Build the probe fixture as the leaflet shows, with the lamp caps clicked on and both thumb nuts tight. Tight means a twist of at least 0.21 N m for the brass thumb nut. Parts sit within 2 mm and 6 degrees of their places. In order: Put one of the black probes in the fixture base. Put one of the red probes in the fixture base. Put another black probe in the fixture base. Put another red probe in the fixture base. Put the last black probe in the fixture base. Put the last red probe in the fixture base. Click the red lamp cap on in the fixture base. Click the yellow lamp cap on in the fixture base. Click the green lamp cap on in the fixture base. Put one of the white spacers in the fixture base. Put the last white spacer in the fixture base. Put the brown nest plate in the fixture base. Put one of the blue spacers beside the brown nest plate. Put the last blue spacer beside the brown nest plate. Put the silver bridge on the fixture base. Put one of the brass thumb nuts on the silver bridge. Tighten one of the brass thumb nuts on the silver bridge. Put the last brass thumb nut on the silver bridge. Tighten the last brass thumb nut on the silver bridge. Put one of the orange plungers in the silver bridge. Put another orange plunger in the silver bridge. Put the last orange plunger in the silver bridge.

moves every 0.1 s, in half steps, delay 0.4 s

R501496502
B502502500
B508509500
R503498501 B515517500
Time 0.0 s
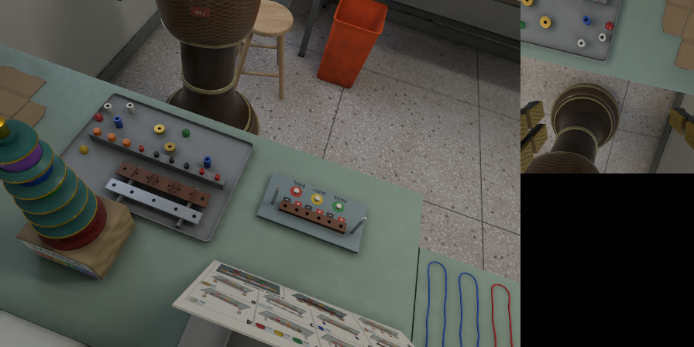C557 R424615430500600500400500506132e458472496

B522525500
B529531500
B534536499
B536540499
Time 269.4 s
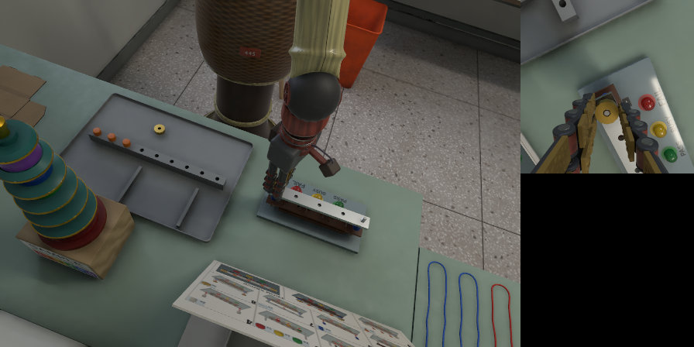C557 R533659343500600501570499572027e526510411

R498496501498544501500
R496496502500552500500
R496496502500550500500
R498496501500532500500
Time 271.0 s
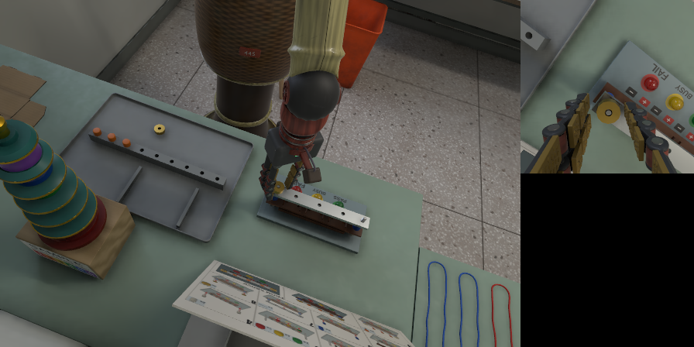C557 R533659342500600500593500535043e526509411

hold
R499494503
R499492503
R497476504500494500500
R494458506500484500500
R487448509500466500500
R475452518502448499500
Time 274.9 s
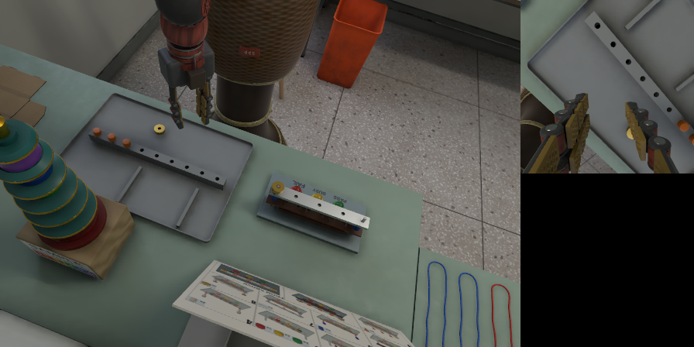C557 R481649377500600501418501443043e498492432

R501496502501498502500
hold
hold
hold
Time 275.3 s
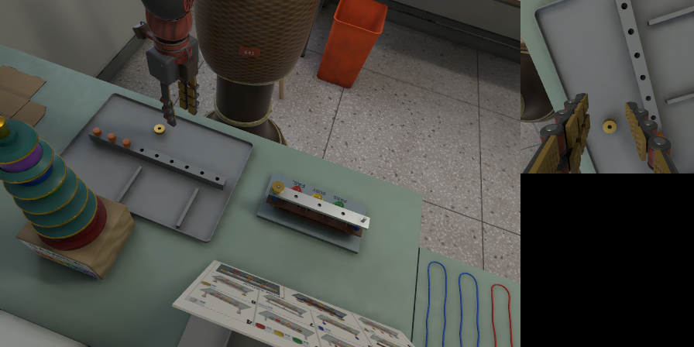C557 R475650381501600500445500417043e495492434

hold
R486502512500474500500
R473508521500448500500
R466512525499440498500
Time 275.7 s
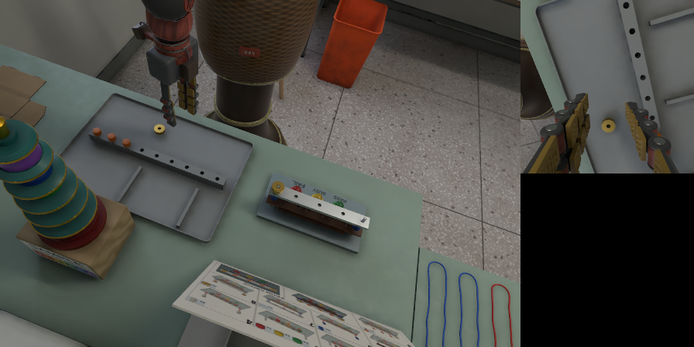C557 R475650381500600500446500416043e495492433

R466512525499440498500
R466514525500440500500
R466518525500438500500
R467522522498438501500
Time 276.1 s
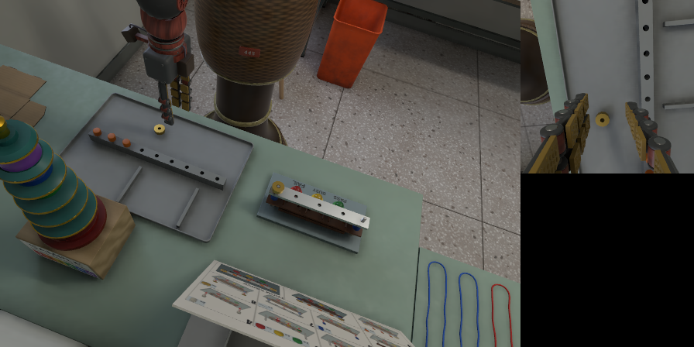C557 R472651384500600500468500405043e493492434

R468526521498438501500
R475534520501438502500
R482542517501442502500
R491542509498458501500
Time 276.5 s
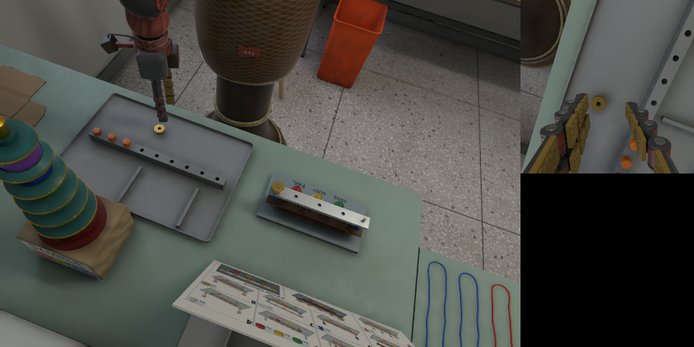C557 R463656389501600500519500402043e486496434

R497536506498476501500
R500518504
hold
R503496501500500500500
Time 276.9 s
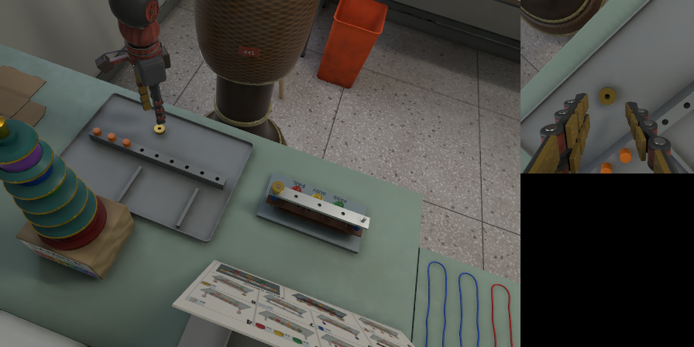C557 R459664392500600501555500416043e482500432

hold
hold
hold
hold
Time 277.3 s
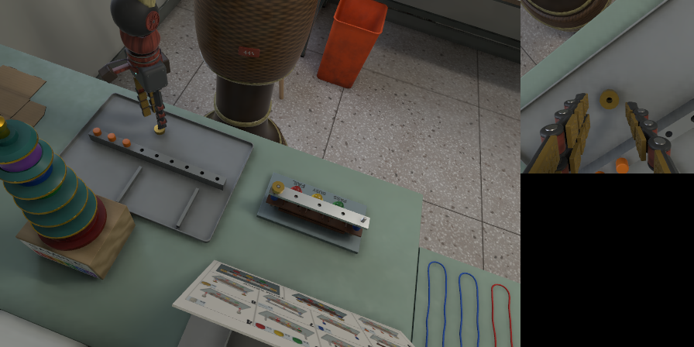C557 R458668393500600500560500420043e480504430

R503496501
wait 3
R503504501
R504514500
R504524500
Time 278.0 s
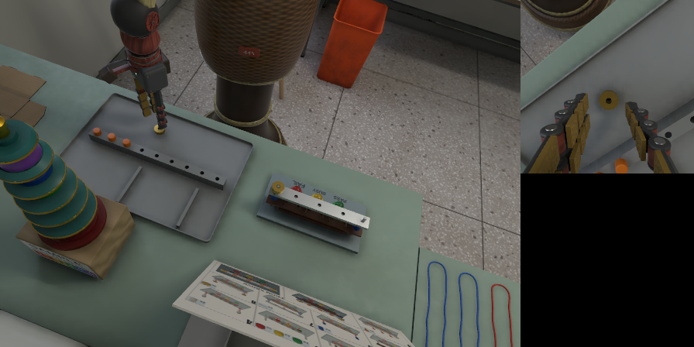C557 R459668392500600501560500420043e480504430

R503530501
R504530503
R501524502
R501518502
R501510502
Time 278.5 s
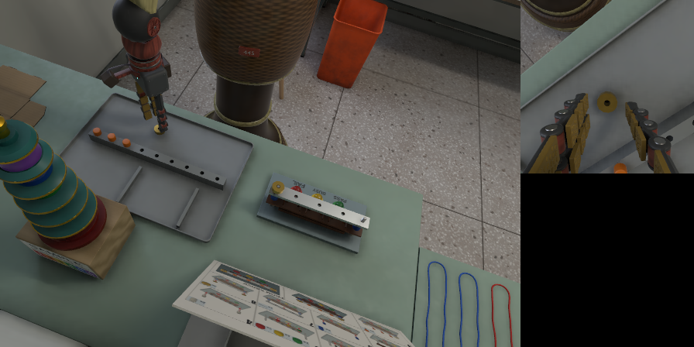C557 R459672392500600501560500420043e479507428

hold
hold
hold
R503498501498500501471
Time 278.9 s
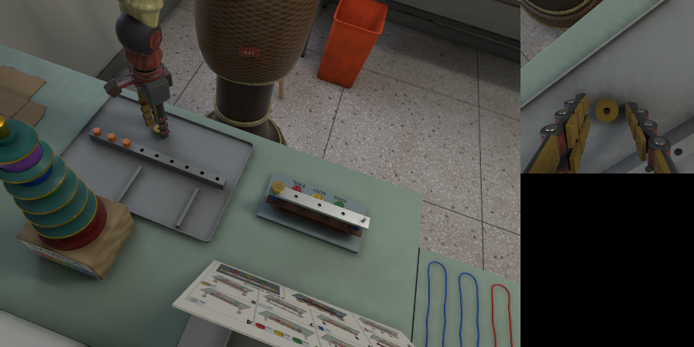C557 R459678392501600501560500420043e478512426

hold
hold
hold
hold
hold
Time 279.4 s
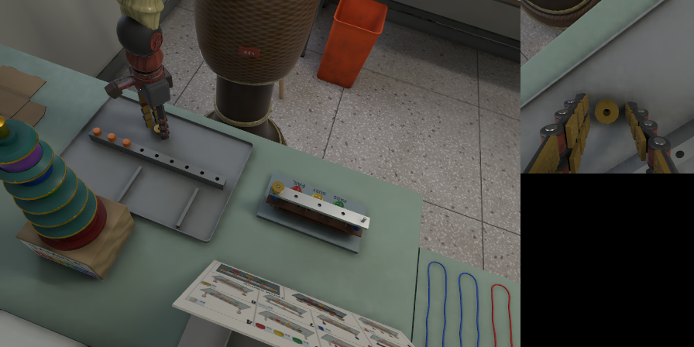C557 R459679392500600500560500420043e478512425

hold
hold
hold
hold
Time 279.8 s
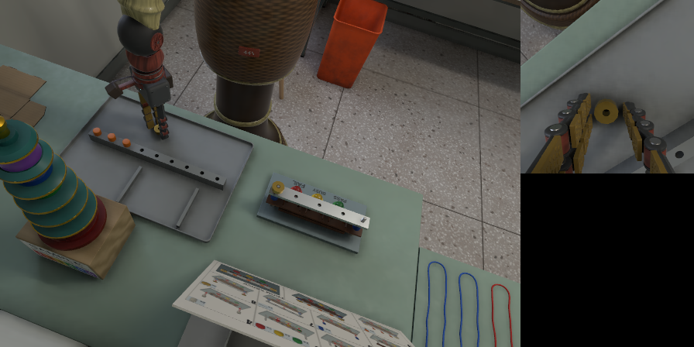C557 R459679392500600500560500420034e478512425

hold
hold
R502476504
R501450502
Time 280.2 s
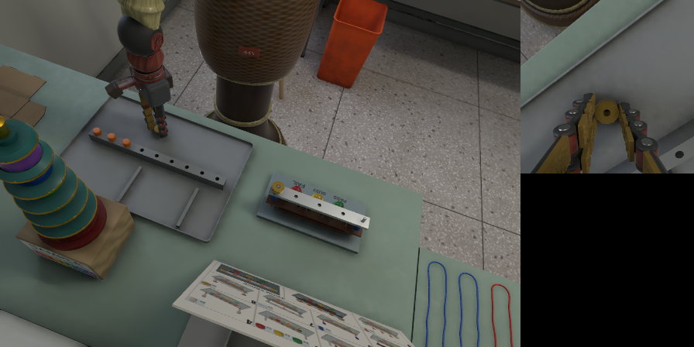C557 R459679392500600500560500420026e478512425

R506424499500496500500
R516410496502492499500
R536410483502490499500
R559420471502486499500
R578434459500484500500
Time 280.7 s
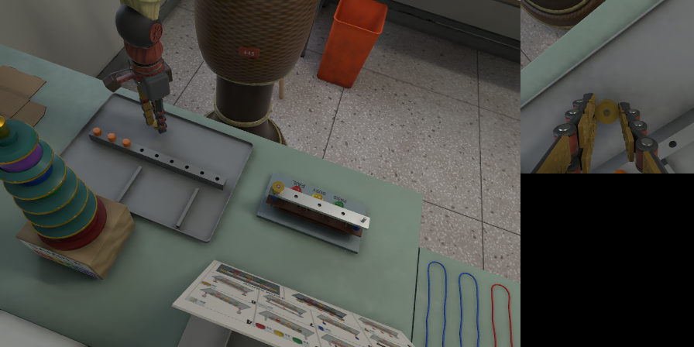C557 R459672392500600499561500420026e479508428

R589448455502482499500
R595462452502480499500
R598470450499480498500
R601478451499480498500
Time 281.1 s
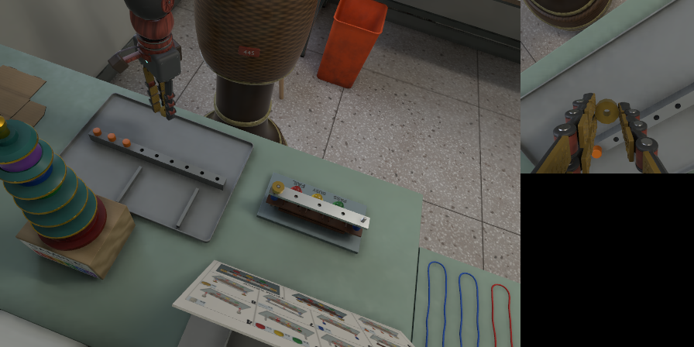C557 R468654387499600500567500426026e488495434

R601482451499480498500
R601486451501480497500
R600488449500478496500
R602492448498478496500
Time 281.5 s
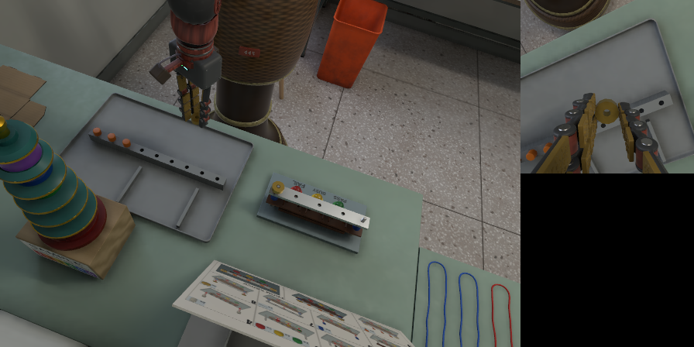C557 R488647376499600500577501436026e501491433

R602492448499478498500
R601494451499478498500
R600492449499478498500
R598492450499478498500
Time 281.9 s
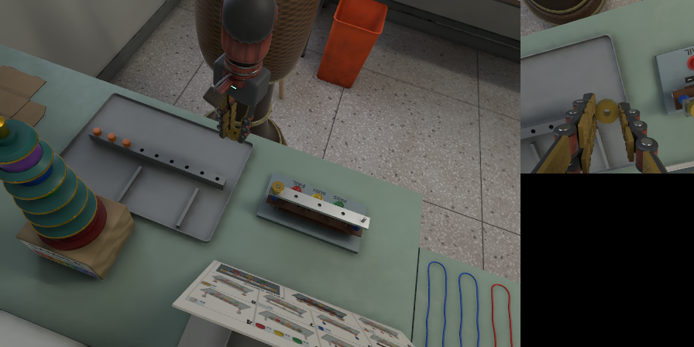C557 R510645365499600501586501449026e513492428

R598494450499478498500
R598494450498480496500
R598492450498480496500
R598492450499480498500
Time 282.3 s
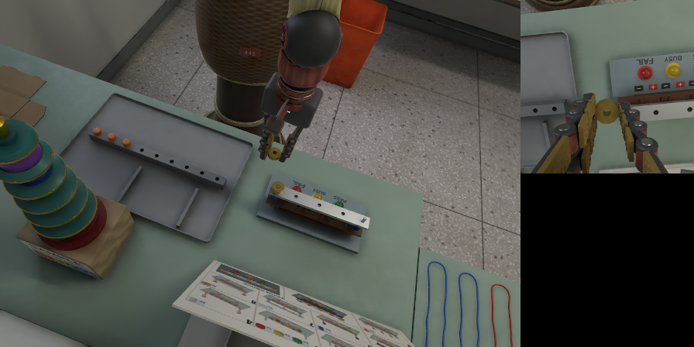C557 R532643353499600501593502464026e524495423

R599496452499482498500
R598502450499482498500
R595510452499482498500
R581526460499486498500
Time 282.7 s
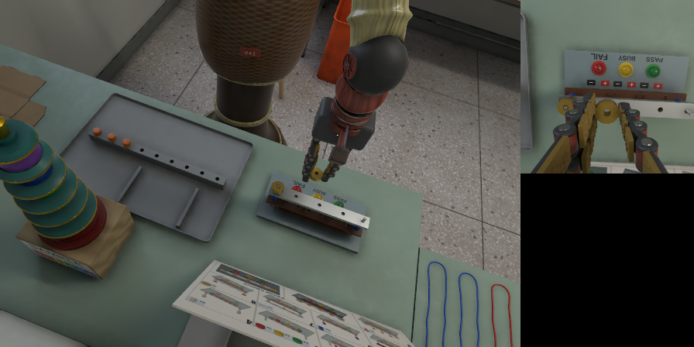C557 R553642341499600500598501479026e535501417

R563538469498488496500
R535542484
R512534496496496497500
R499518503
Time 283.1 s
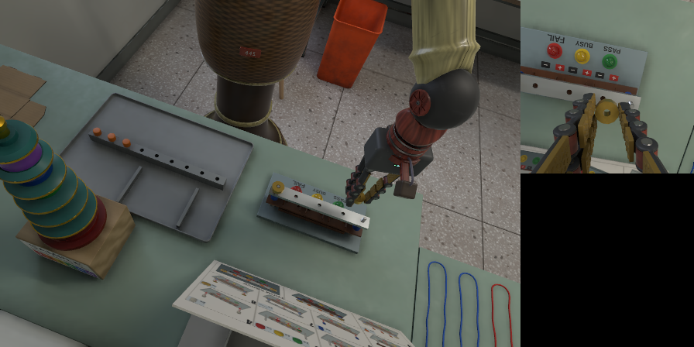C557 R574644330499600501600501492026e546511411

hold
R496496502500500500500
hold
hold
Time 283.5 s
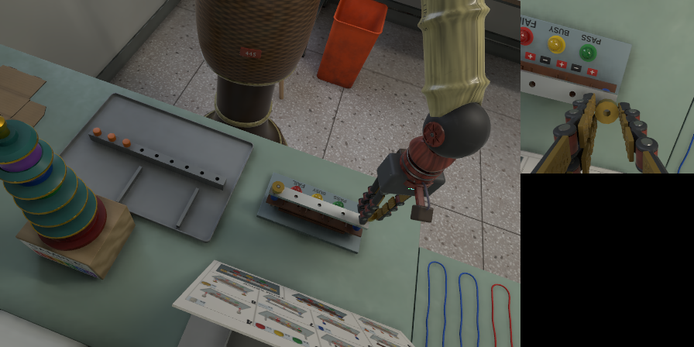C557 R581653326500600500600500497026e551520406

R496500500
R494504501
R495506503
R496508502
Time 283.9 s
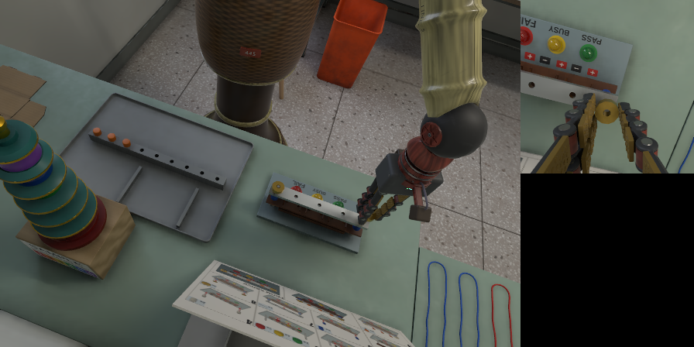C557 R581654326500600500600500497026e551521406

R497506504
R497508504
R498510501
R498502501
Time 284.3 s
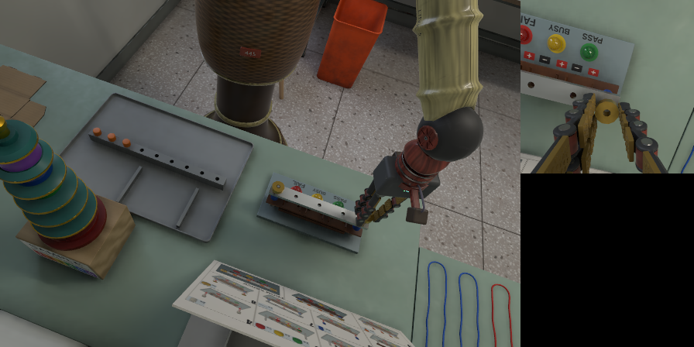C557 R581655326500600500600500497026e551522405

R498498501
R498500501
R498502501
R498504501
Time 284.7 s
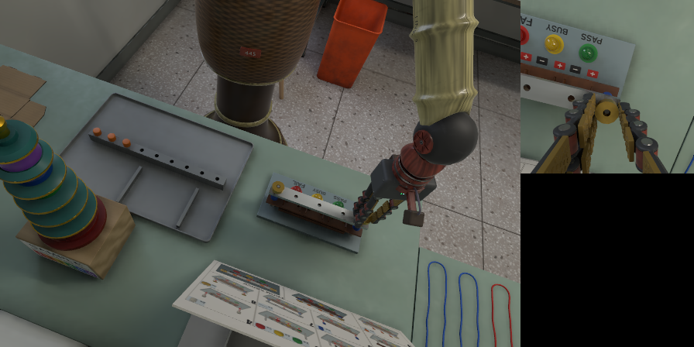C557 R581658326500600501600500497026e551523405

R498506501
R498496501
hold
hold
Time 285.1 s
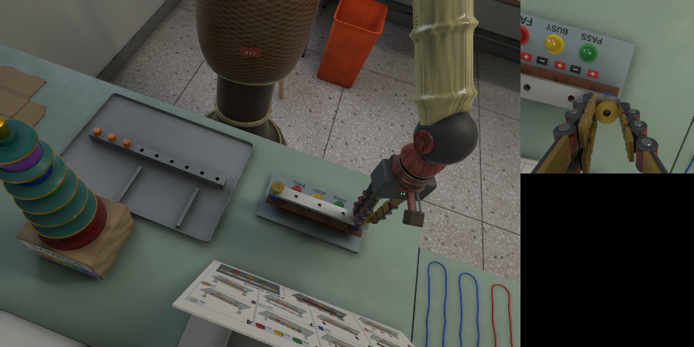C557 R581658326500600500600500497026e552524405

hold
hold
hold
R498496501498548501500
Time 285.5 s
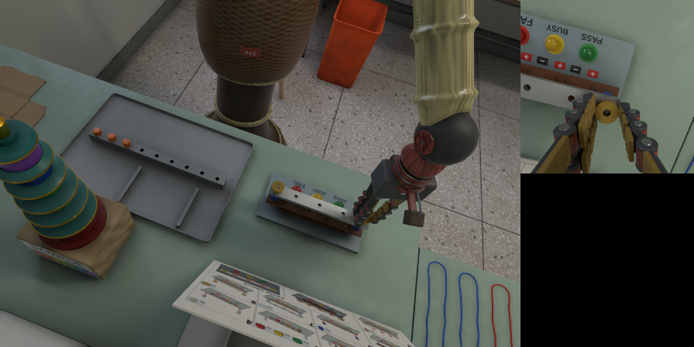C557 R581658326500600501600500497026e552524405

R496496500498596501500
R496496500500614500500
R496496500500616500500
R496496502498616501500
R496496502499616503500
R496496502501616502500
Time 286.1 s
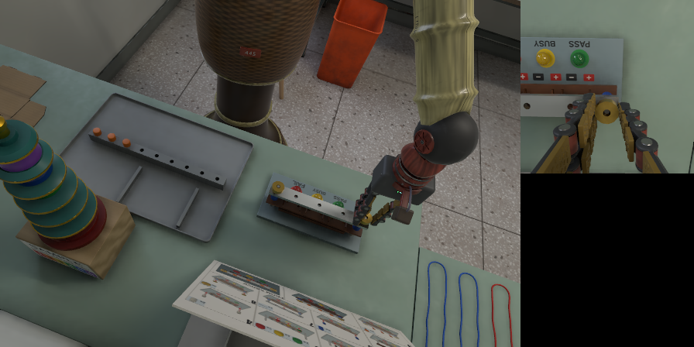C557 R581658326500600500593500463026e552524405

R496496502500616500500
R496496502500616500500
R496496502500616500500
R497496504498616501500
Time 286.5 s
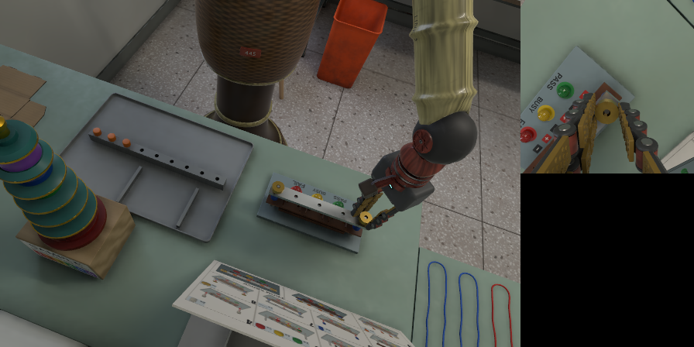C557 R581658326500600500522500402026e551524405

R497496504499616503500
R497496504501614502500
R497496504500614500500
R497496504498616501500
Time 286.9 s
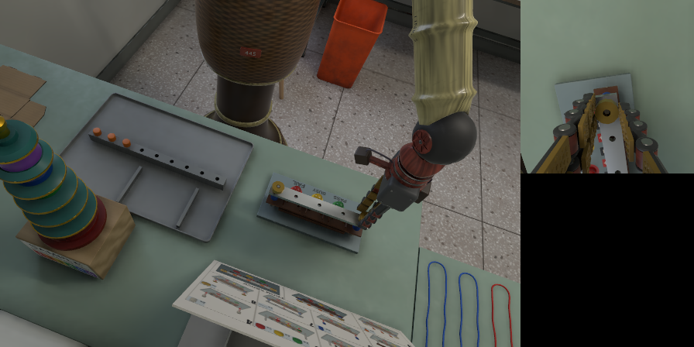C557 R580658326500600500448500414026e551523405

R499496503498616501500
R499496503500614500500
R499496503500614500500
R499496503500614500500
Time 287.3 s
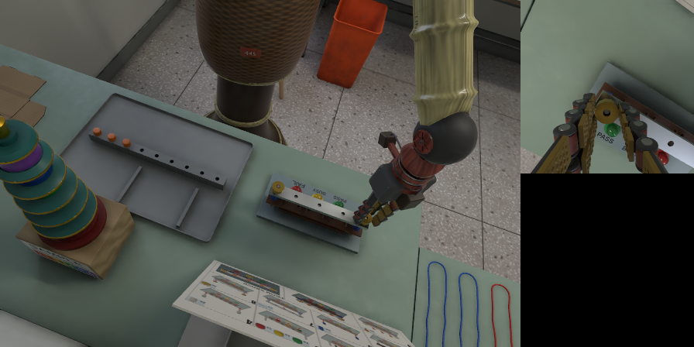C557 R580658327500600500401500484026e551523405

R498496501501614502500
R498498501501614502500
R498498501499614503500
R498498501498616501500
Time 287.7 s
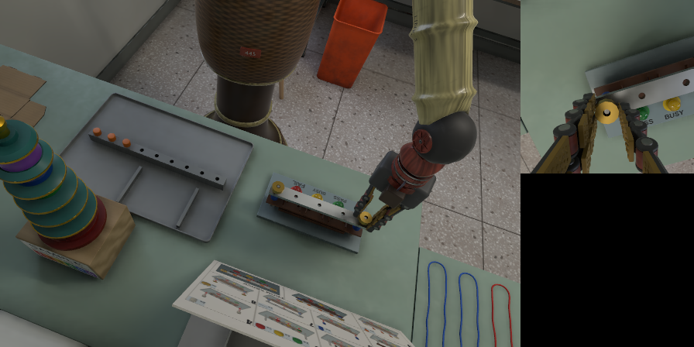C557 R581658327500600500424500565026e551523405

R498498501498616501500
R498498501500614500500
R498498501500606500500
R498496501498568501500
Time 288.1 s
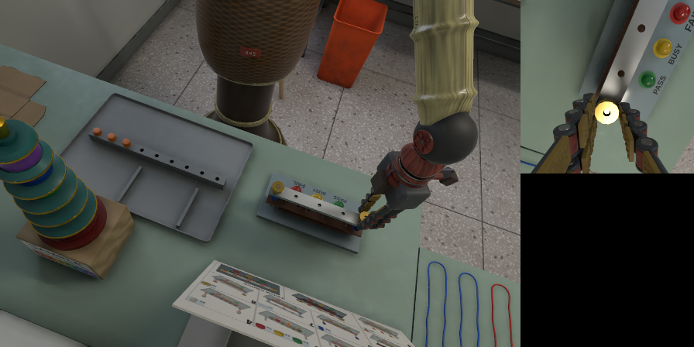C557 R581658327500600500500500600026e552524405

hold
hold
R498496501500500500500
hold
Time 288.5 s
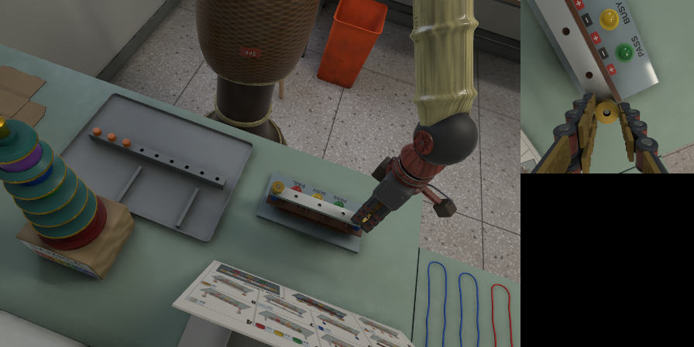C557 R581658326500600501574499567026e552524405

hold
R498498501498500501510
R498498501500498500500
hold
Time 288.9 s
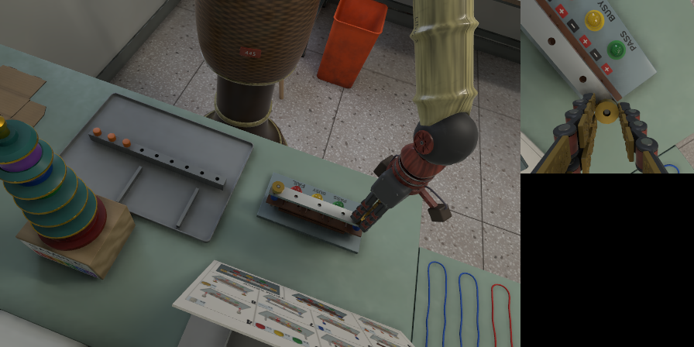C557 R581658326500600501581500558026e552524405

R498496501499490498500
R498496501497450499500
R497496504500406500500
R498496505500388500500
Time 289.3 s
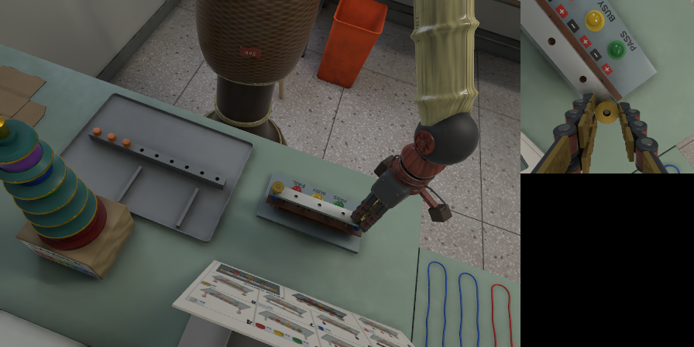C557 R581658326500600501581500559026e552524405

R497496504499386498500
R497496504501384497500
R496494502502384499500
R496496502500384500500
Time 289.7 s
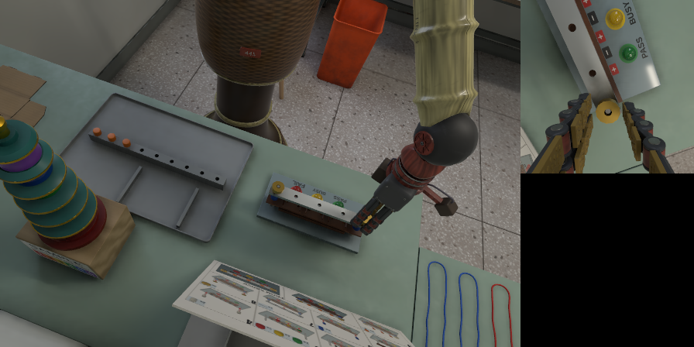C557 R581658326500600500554500584036e552524405

R497496504499384498500
R497496504499384498500
R496494502500386500500
R499496503500386500500
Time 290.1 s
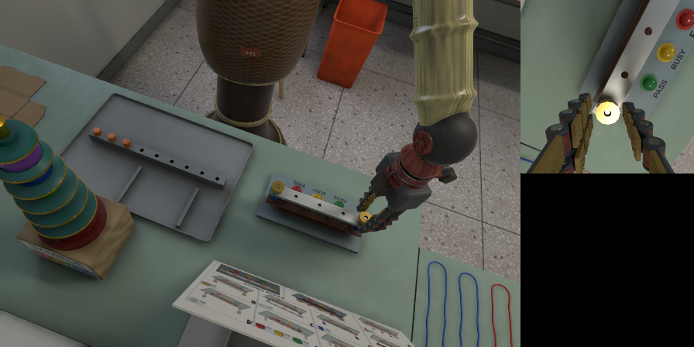C557 R581658326500600501471499596036e552524405

R499496503500384500500
R499496503500384500500
R498496501500384500500
R496496502502384499500
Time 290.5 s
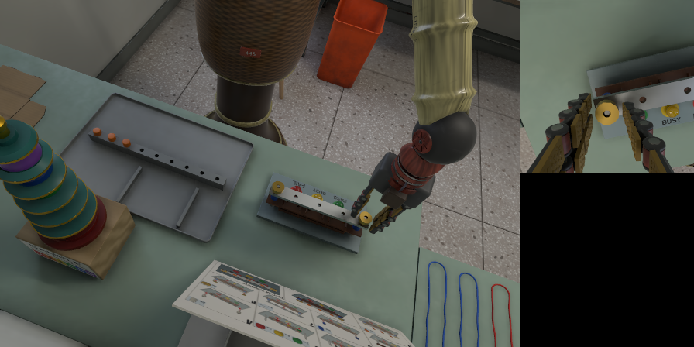C557 R580658326500600500404500529036e552523405

R497496504502386499500
R499496503499386498500
R499496503499384498500
R497496504500384500500
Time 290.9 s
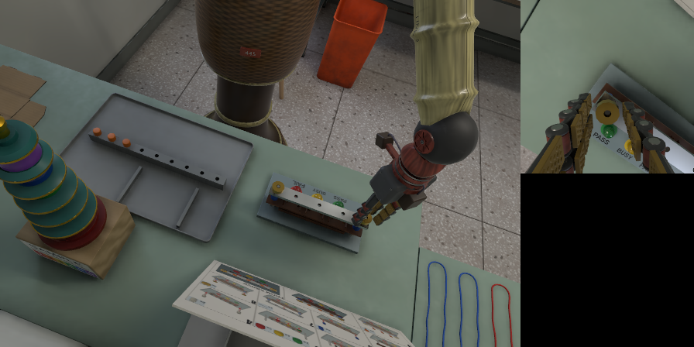C557 R581658326500600500411500455036e552523405

R496496502500384500500
R498496501499384498500
R498496501499386498500
R497496504500386500500
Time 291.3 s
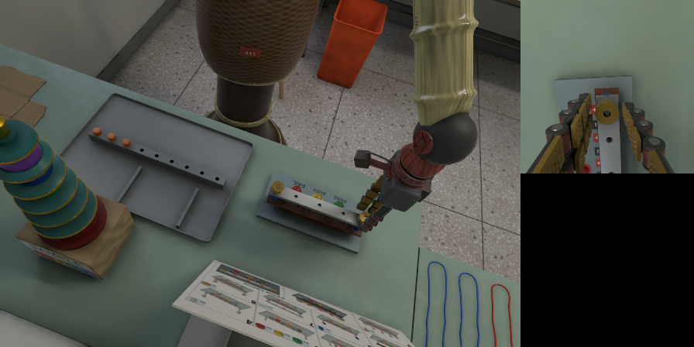C557 R581658326500600500477500403036e552523405

R497496504500384500500
R499496503502384499500
R499496503502392499500
R499496503499434498500
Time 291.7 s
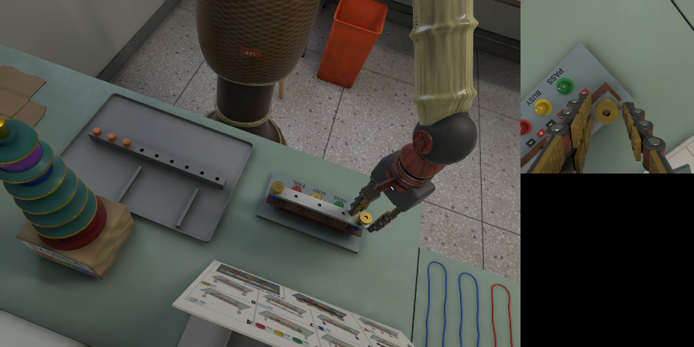C557 R581658326500600500560500420036e552523405

R497496504499476498500
hold
hold
R498496501
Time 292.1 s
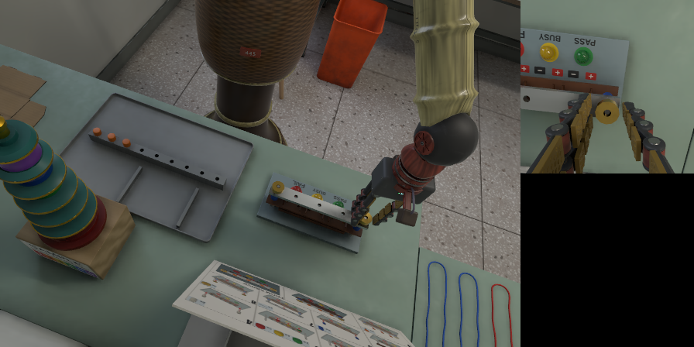C557 R581658326499600501600501492036e552524405

hold
R496496502
hold
hold
